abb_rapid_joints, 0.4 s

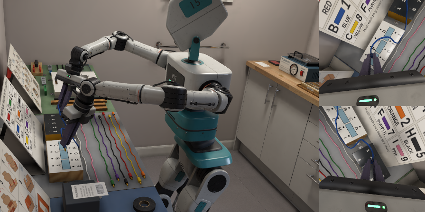R joints 108 33 -107 80 -81 65 -6, 624 -156 137, 33 17 -93, 76 -63 16, 11. L joints 108 31 -110 75 -77 63 -12, 638 162 135, 33 -18 -93, -77 -61 -15, 10. Torso joints 352. Base. Camera 768 1420 840, -34 -86 -39, -94 33 10
T_ROB_R: MoveAbsJ [107.8,33.0,-107.0,79.8,-81.0,65.0,-6.0], vmax, fine, tool0;
T_ROB_R: g_MoveTo 10.9;
T_ROB_L: MoveAbsJ [108.4,31.3,-109.9,75.1,-77.0,63.3,-11.6], vmax, fine, tool0;
T_ROB_L: g_MoveTo 9.5;
Set_torso [352.5];
Set_base [0.0,0.0,0.0];

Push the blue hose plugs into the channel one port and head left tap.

T_ROB_R: MoveAbsJ [100.9,36.3,-106.0,83.7,-88.6,45.6,7.6], vmax, fine, tool0;
T_ROB_R: g_MoveTo 0.0;
T_ROB_L: MoveAbsJ [101.8,37.0,-108.5,79.9,-81.9,44.1,-1.3], vmax, fine, tool0;
T_ROB_L: g_MoveTo 0.0;
Set_base [-0.1,0.0,0.0];
